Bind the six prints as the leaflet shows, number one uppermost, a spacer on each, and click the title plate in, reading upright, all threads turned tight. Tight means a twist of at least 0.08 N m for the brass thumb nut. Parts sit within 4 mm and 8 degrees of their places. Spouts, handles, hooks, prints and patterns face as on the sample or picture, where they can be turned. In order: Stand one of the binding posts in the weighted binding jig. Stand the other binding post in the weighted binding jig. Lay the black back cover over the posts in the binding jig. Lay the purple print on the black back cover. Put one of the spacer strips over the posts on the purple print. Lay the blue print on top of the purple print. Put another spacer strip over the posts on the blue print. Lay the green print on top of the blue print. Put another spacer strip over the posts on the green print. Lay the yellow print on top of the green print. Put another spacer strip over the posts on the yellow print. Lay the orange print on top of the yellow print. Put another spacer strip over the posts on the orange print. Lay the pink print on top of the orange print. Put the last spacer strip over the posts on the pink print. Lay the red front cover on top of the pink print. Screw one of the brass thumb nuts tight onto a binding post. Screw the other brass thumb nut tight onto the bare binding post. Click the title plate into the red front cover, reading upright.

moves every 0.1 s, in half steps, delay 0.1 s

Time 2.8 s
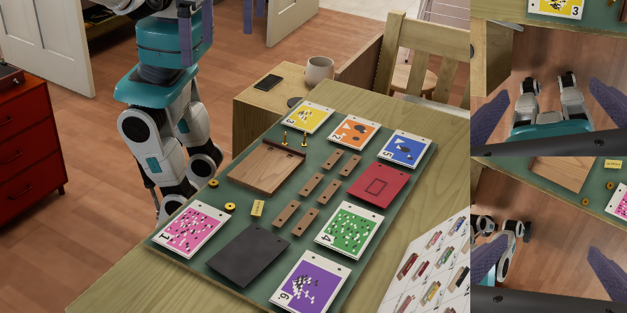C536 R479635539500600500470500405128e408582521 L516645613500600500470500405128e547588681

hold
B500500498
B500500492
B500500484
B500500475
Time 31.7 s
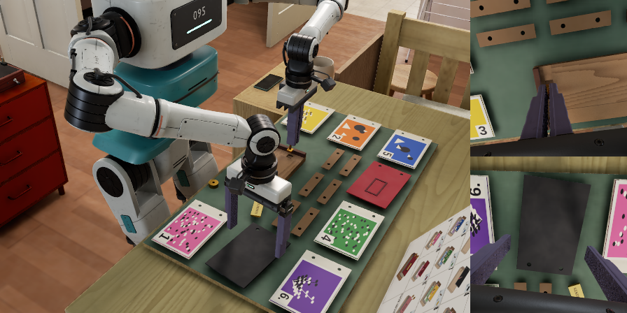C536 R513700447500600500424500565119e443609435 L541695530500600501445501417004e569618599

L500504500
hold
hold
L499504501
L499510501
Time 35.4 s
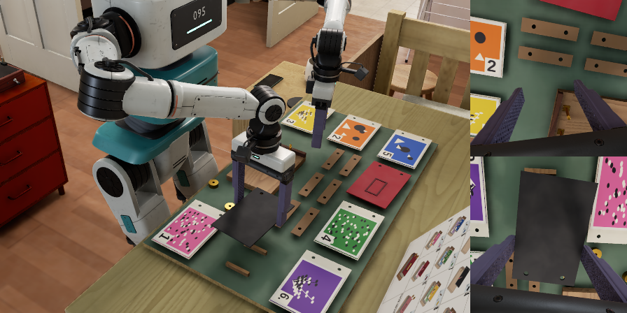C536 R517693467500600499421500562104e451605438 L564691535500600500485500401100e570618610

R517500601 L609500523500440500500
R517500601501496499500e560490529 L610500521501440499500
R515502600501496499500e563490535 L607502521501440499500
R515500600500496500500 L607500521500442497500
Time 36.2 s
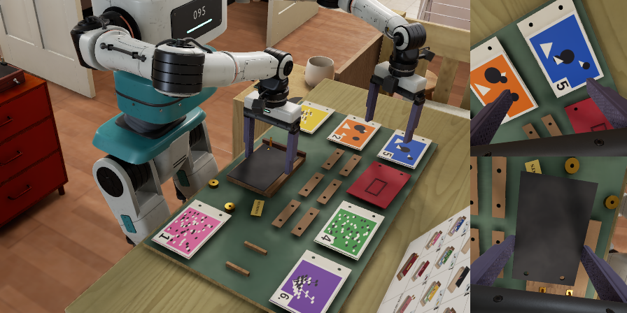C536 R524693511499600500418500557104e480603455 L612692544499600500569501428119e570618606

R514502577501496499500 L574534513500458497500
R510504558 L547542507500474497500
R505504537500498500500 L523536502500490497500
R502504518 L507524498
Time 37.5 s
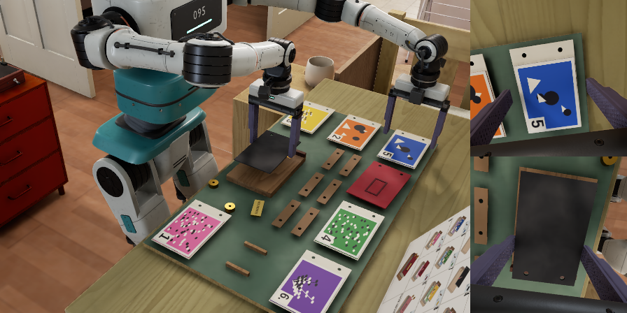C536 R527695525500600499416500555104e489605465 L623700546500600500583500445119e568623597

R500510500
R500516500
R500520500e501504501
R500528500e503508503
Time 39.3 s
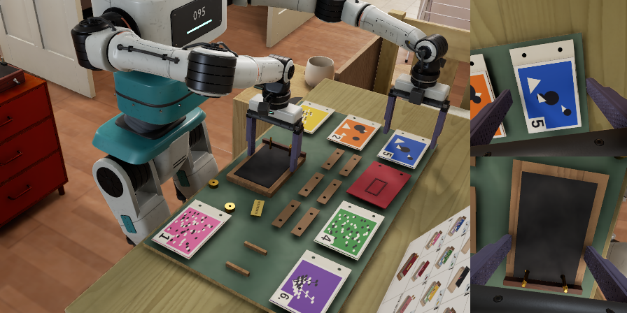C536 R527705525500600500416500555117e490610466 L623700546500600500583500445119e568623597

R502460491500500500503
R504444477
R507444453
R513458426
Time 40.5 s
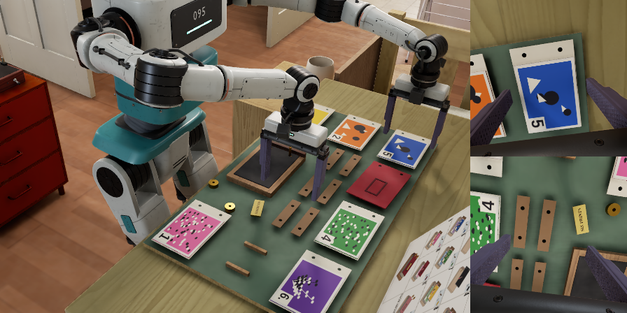C536 R535691475500600500416499555120e468605446 L623700546500600500583500445119e568623597

R517500394499500499500
R519500396
R519500396
R517500397
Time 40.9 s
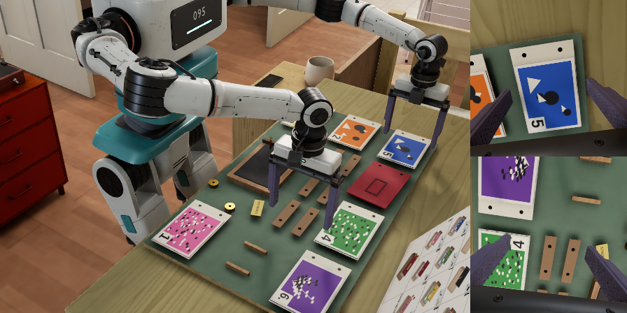C536 R538691454500600500416500555120e465608444 L623700546500600500583500445119e568623597

R517502397
R517506397
R515518409
R513534431
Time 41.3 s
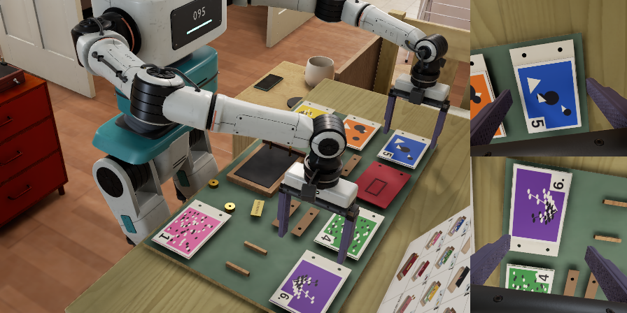C536 R541693429500600501416499555120e469613446 L623700546500600500583500445119e568623597

R509540457
R505534483
R503520497
R500508500
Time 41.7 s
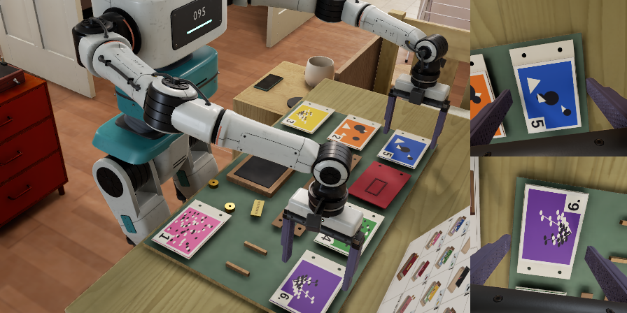C536 R542700424500600500416500555120e473618448 L623700546500600500583500445119e568623597

hold
hold
hold
R501510501
R500522503
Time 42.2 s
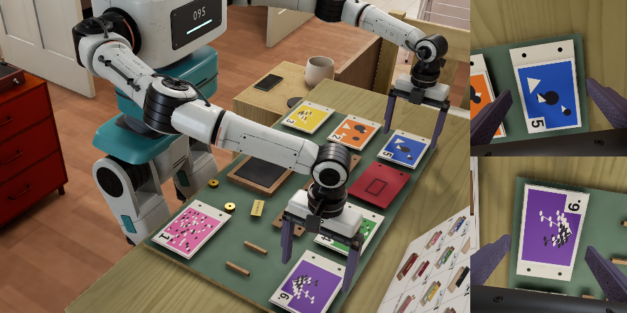C536 R542700424500600500416500555120e473619448 L623700546500600500583500445119e568623597

R500528503
R500528500
R500522500
R500512500
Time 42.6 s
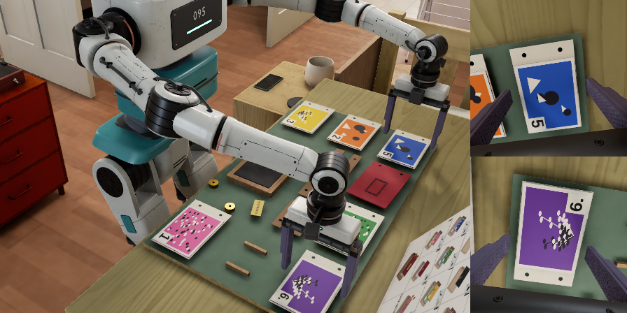C536 R542706424500600500416500555120e473622448 L623700546500600500583500445119e568623597

R500504500
R500502500
R500500500500500500482
hold
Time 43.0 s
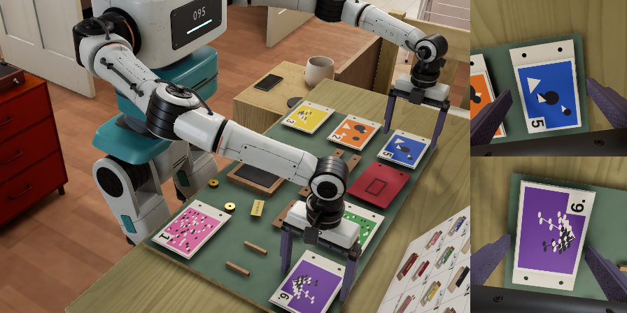C536 R542707424500600500416500555120e473622449 L623700546500600500583500445119e568623597

hold
R500500500
hold
hold
hold
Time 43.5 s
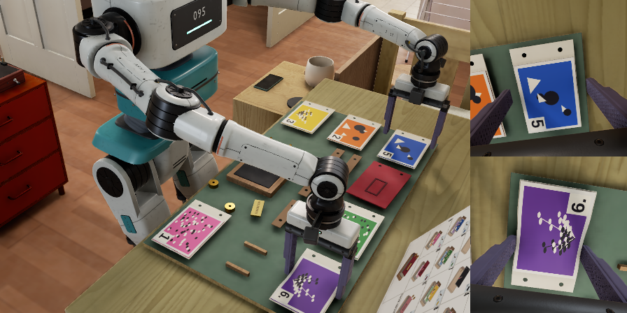C536 R543707424500600500416500555103e473622449 L623700546500600500583500445119e568623597

hold
R500486500
R500468503
R498446517
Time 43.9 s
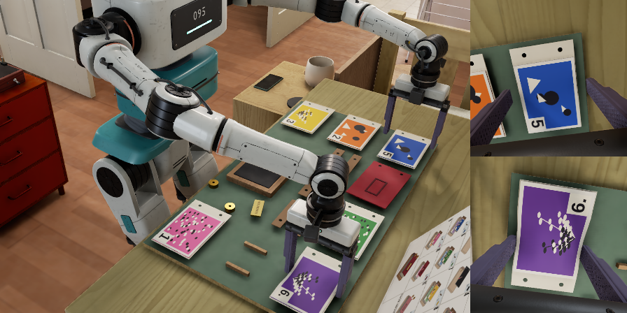C536 R543704424500600500416500555103e473620448 L623700546500600500583500445119e568623597

R493434537
R486446566e469452480
R482468592e474458484
R480486606501500501497
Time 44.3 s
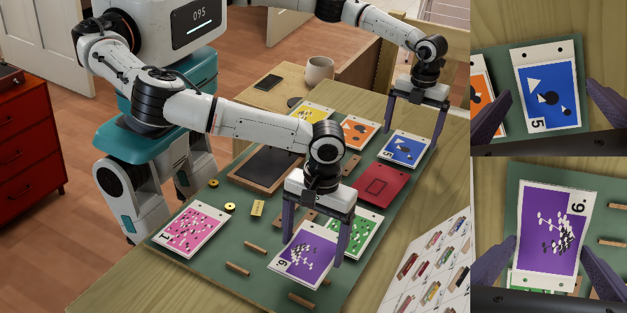C536 R540693438500600499416501555103e466611444 L623700546500600500583500445119e568623597

R480496609501500501496
R479502610501500501509
R480502609
R480500609
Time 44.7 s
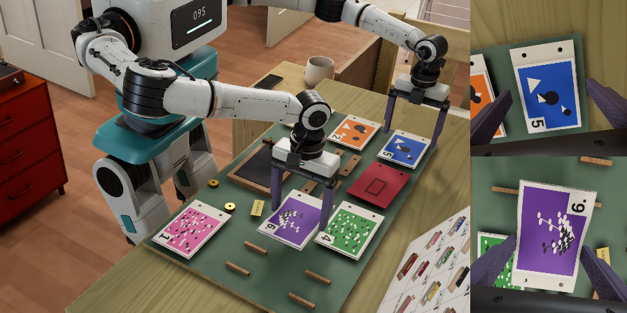C536 R536692462500600499416501555100e465607444 L623700546500600500583500445119e568623597

R481500604
R489500563
hold
hold
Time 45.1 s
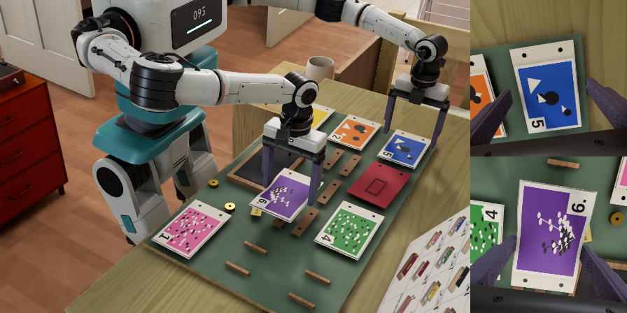C536 R533692476500600499416500555103e468606445 L623700546500600500583500445119e568623597

hold
R499500507
R491500546
R483500587
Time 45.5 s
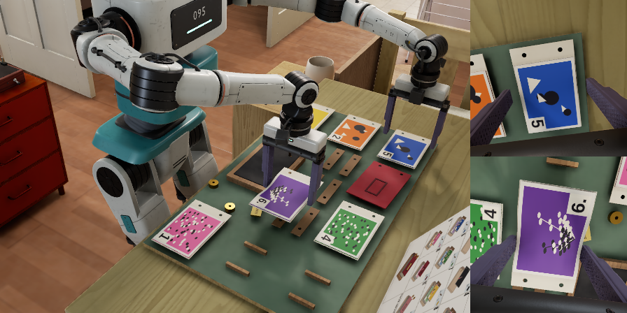C536 R533693480500600500416500555103e469606446 L623700546500600500583500445119e568623597

R482500607
R482500610
R480500609
R480500606
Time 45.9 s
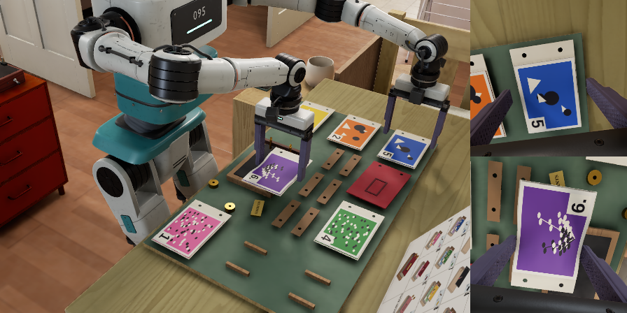C536 R529692504500600499416500555103e478605453 L623700546500600500583500445119e568623597

R481500596
R484502580e536494541
R490508553
R494512527
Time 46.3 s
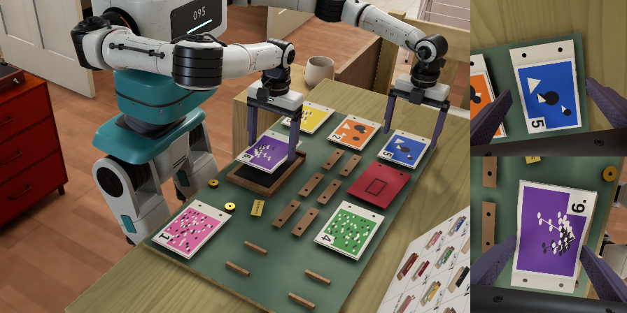C536 R526693521500600499416500555103e486604462 L623700546500600500583500445119e568623597

R498508511
hold
hold
hold
R501506499
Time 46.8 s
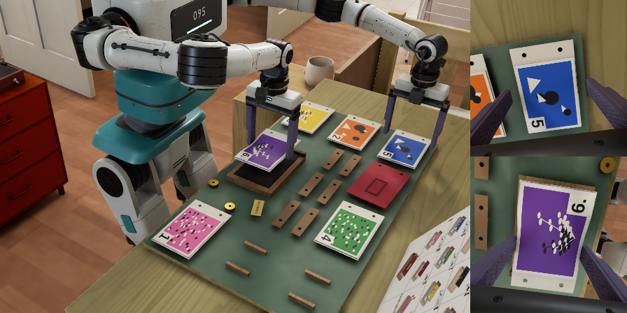C536 R525694523500600500416500555103e487604462 L623700546500600500583500445119e568623597

R503510500
R501512501
R500512500
R500512500
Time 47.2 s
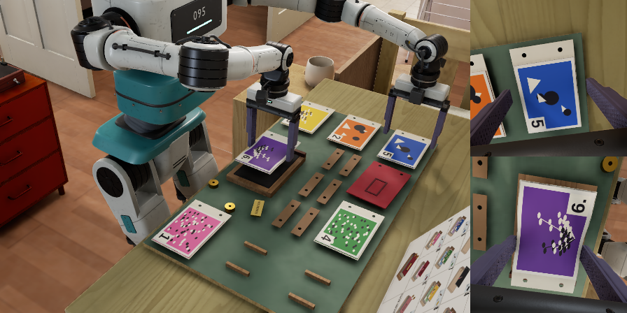C536 R526697523500600500416500555103e487606463 L623700546500600500583500445119e568623597

R500512500
R500520500
R500528500
R500528500
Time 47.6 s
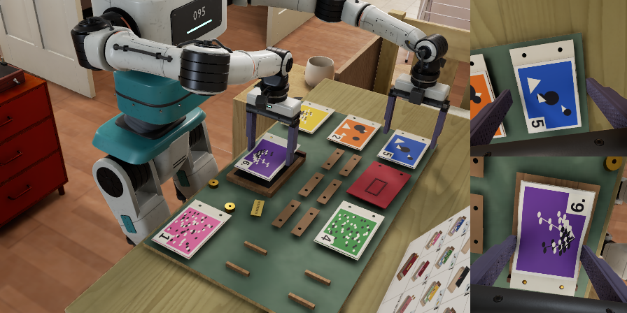C536 R526701523500600500416500555103e488608463 L623700546500600500583500445119e568623597

R500524500
R499514499
hold
R500500500
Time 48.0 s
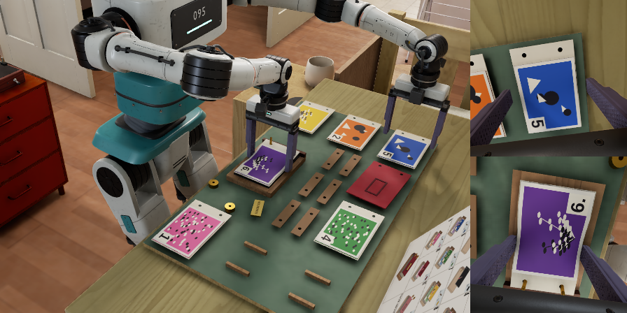C536 R525704523500600500416500555103e488610463 L623700546500600500583500445119e568623597

hold
R500500500500500500515
hold
hold
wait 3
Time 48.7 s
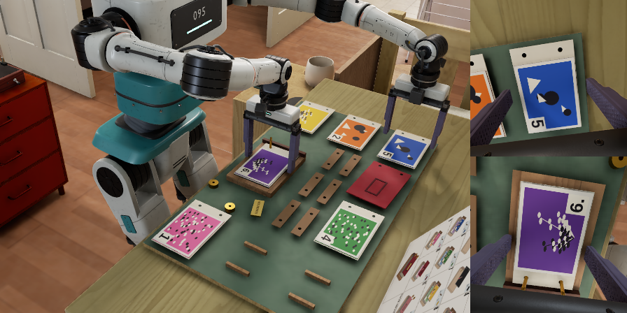C536 R525704523500600500416500555118e488610463 L623700546500600500583500445119e568623597

R500498500
R500486500
R504470498500500500460
R514454491500500500460
R527444479500500500460
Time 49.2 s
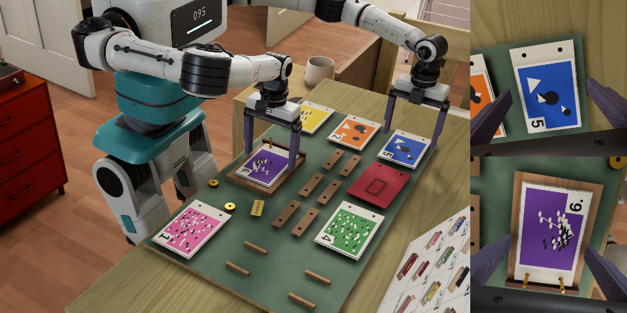C536 R526701523500600500416500555118e488609463 L623700546500600500583500445119e568623597

R550454459
R572472444500502500460
R582494436500502500460
R580510438500500500466
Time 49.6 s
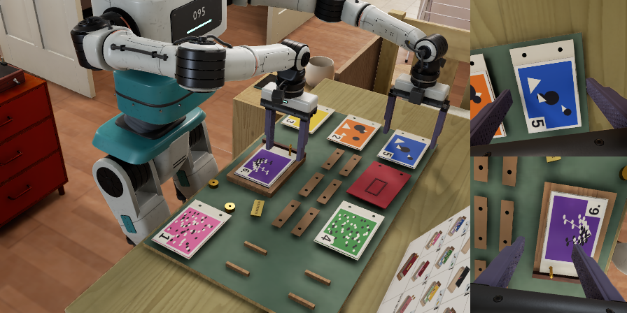C536 R536691514500600500417500555065e486605461 L623700546500600500583500445119e568623597

R563528451
R545542468
R523540483
R508530494
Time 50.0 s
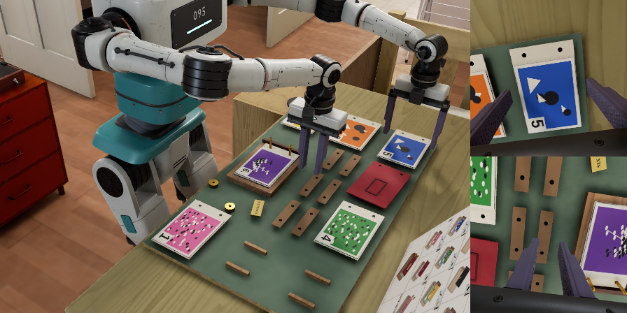C536 R550697503499600501417499555031e489612464 L623700546500600500583500445119e568623597

R501516499
hold
hold
R500508503
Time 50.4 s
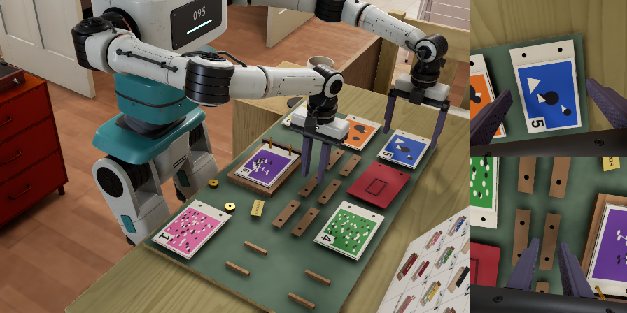C536 R551701503500600500417500555031e489614464 L623700546500600500583500445119e568623597

R499518504
R500524503
R500524500e504508504
R500518500e501504501
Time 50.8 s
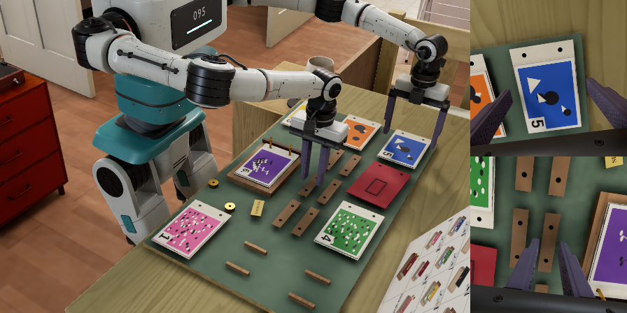C536 R551705503500600500417500555031e490616465 L623700546500600500583500445119e568623597

R500512500500500500485e500504500
Re499504499
hold
hold
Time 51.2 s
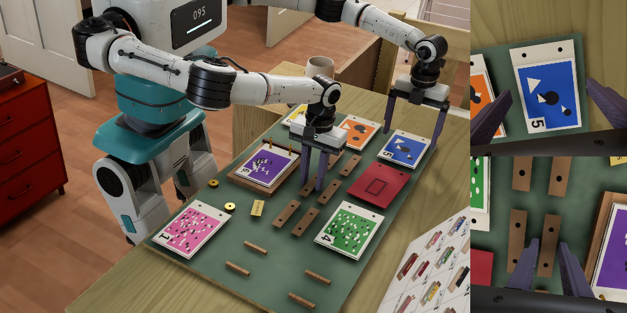C536 R551707503500600500417500555031e490617465 L623700546500600500583500445119e568623597

hold
hold
R500498500
R500488500
R500472500500498500490
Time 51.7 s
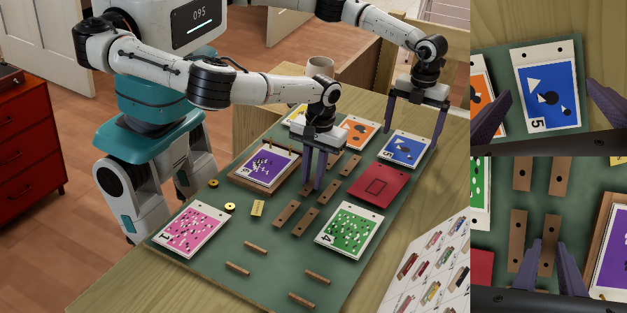C536 R551706503500600500417500555023e490616465 L623700546500600500583500445119e568623597

R499452501500496500500
R497438506500492500500
R491444516500480500500
R484464526500464500500
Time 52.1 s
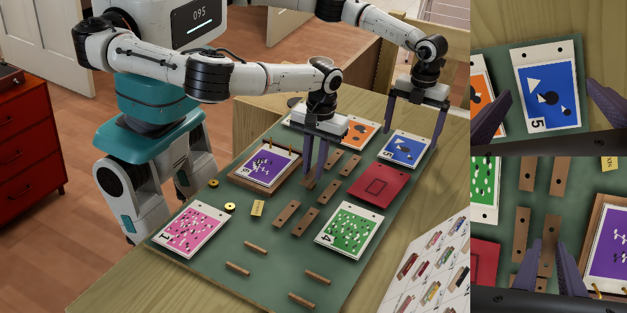C536 R551695504500600500414500551023e489610464 L623700546500600500583500445119e568623597

R478484539500446500500
R474494549500432500500
R472500552499426501500
R472500552500426503500e509498514
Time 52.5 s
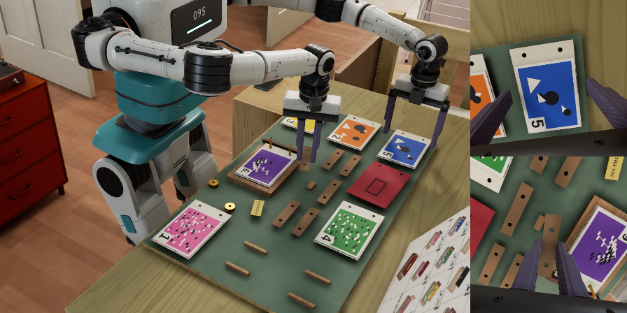C536 R546692513501600500400501509023e490609466 L623700546500600500583500445119e568623597

R472500552501426501500e508498512
R470500554501426501500e511496518
R470500554500428500500e511500518
R472500552500430500500e511500518
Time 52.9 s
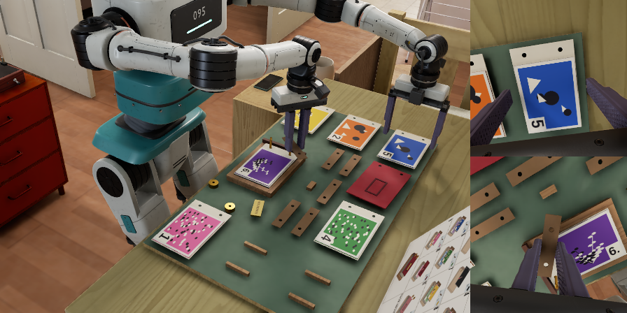C536 R539692525500600500411500454023e492608469 L623700546500600500583500444119e568623597

R474502544501438501500
R479502535501448501500
R486506525500464500500
R494506513500480500500
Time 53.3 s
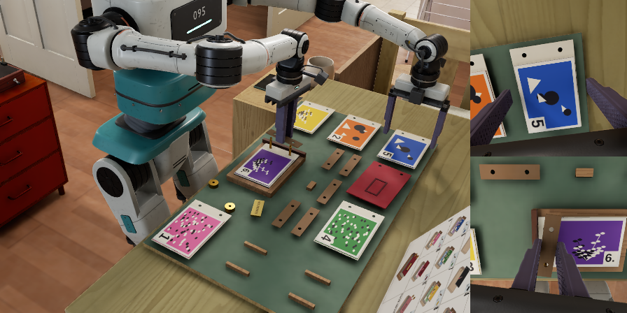C536 R534692534500600500440500420023e494609473 L623700546500600500583500445119e568623597

R497504506500492500500
hold
R500500500500500500500
R500500500
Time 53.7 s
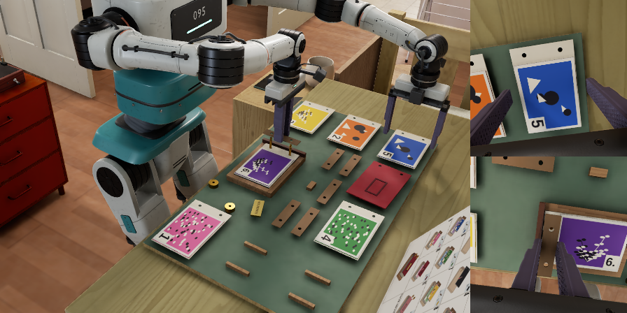C536 R534693535500600500445500417023e495609473 L623700546500600500583500445119e568623597

hold
R500504500
R500508500 L500502500
R500510500 L499510501
R500510500 L497520500
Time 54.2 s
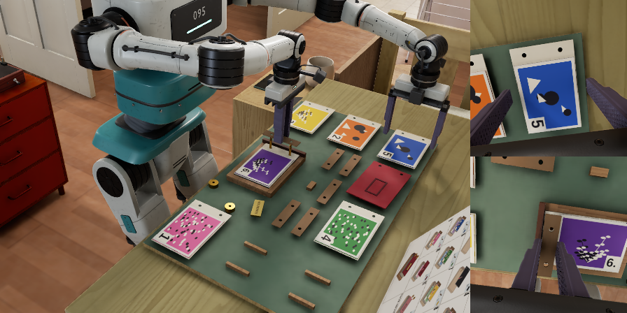C536 R534694535500600500445500417023e495610473 L623701546500600500583500445119e568624597

R500510500 L499526501
R500510500 L500526500
R500518500 L500520500
R500526500 L500514500500500500482
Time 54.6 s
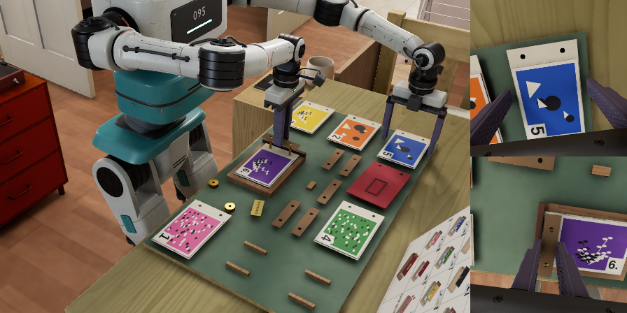C536 R534697535500600500445500417023e495612474 L623707546500600500583500444119e568626596

R500526500
R500522500
R500512500
R500504500
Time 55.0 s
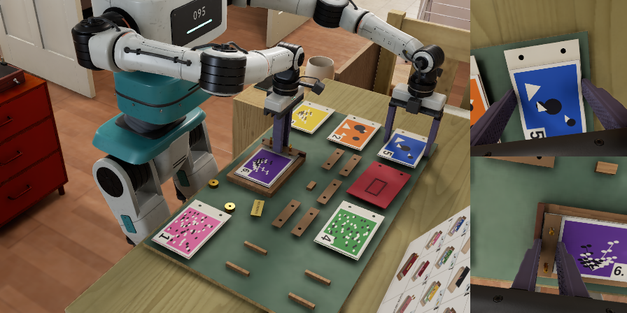C536 R534702535500600500445500417023e495614474 L623707546500600500583500444102e568627596

R500500500500498500500
hold
hold
hold
R500500500500500500510
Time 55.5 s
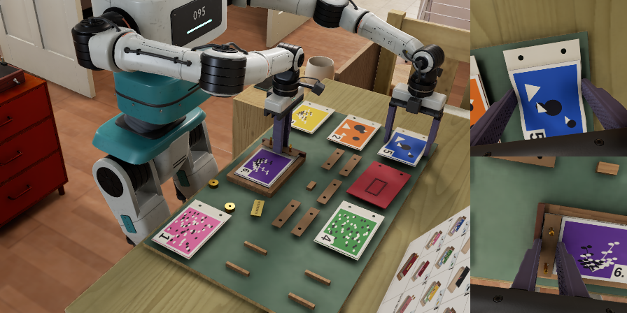C536 R534702535500600500445500416023e495614474 L623707546500600500583500445102e568627596

R500500500500500500508
hold
hold
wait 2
R500492500
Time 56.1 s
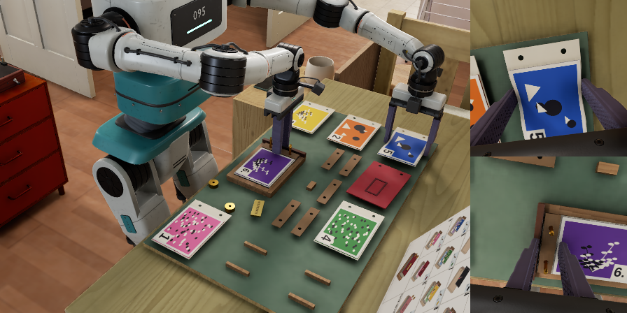C536 R534702535500600500445500416031e495614474 L623707546500600500583500445102e568627596

R500478500
R501464496500504500540
R506458487500508500540
R518462465500522500540
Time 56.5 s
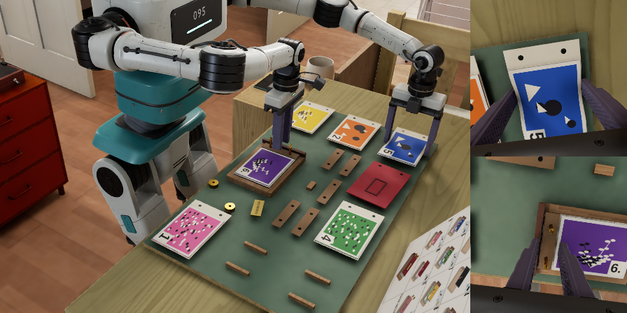C536 R534696535500600500444500417035e494610473 L623707547500600500583500445102e568627596

R533474436500540500540
R544486416500554500540
R549494407500560500533
R550498405500562500500 L500492500
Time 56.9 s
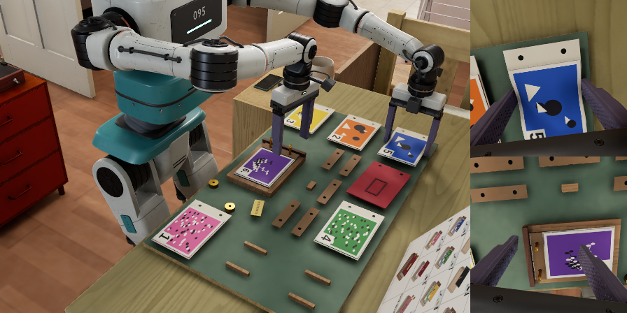C536 R541691520500600500420500440117e490609466 L623707546500600500583500445102e568627596

R550500405500562500500 L500478500
R549500404499560499500 L491460498
R549502404499560499500 L477442493
R550502405500562500500 L454440485
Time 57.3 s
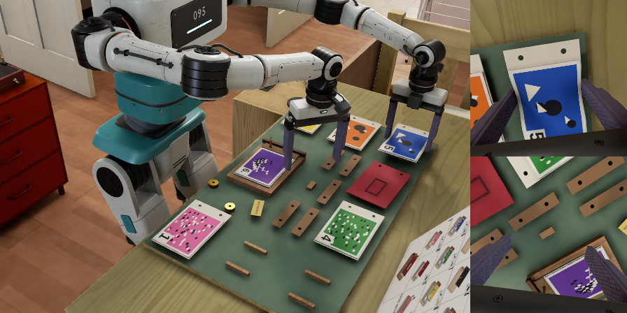C536 R552691499500600501401500483119e488611462 L622701546500600500583500445102e569622600

R550500405500562500500 L425456478
R550500405499560499500 L407476472
R550506405497560500500 L399490471
R545518417497554500500 L397500471
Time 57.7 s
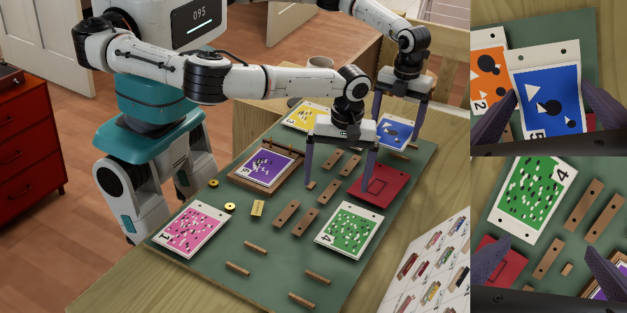C536 R563691477499600501405499530119e491614466 L605692541501600500583499445102e570618608

R536534439499540499500 L398504470
R524540462497524497500 L396502469
R510534482497510497500 L395500467
R504522496 L396500469
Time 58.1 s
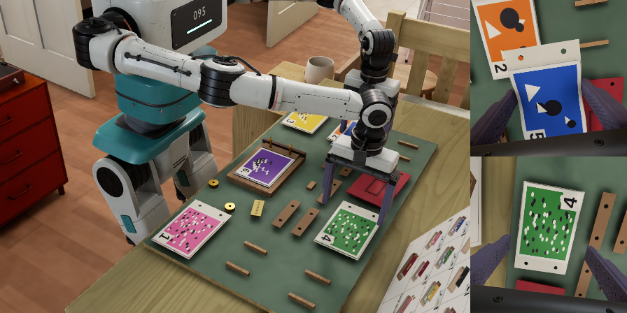C536 R569698465500600501416499555119e496621474 L582692535501600500583499445102e570618608

R503510500 L396500469
L398502470
L398502470e496494459
L396500469
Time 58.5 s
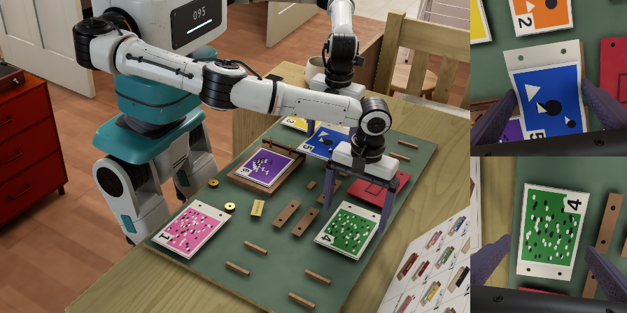C536 R569700465500600500416500555119e496622474 L559693528501600500583499445102e569618601

L398500470
L405500471
L418502475
L440506483
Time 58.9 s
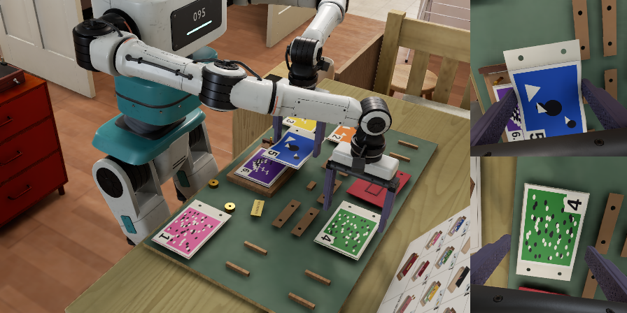C536 R569700465500600500416500555119e496622474 L538693522501600500583499445102e567618589

L463510491
L484510494
hold
L500500500
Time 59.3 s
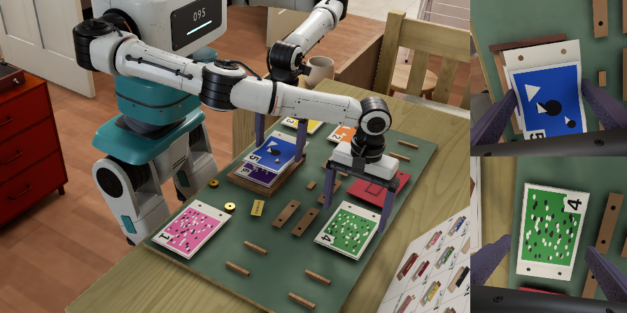C536 R569700465500600500416500555119e496622474 L531694520500600500583500445102e566619586

hold
hold
L496500504
L489502509
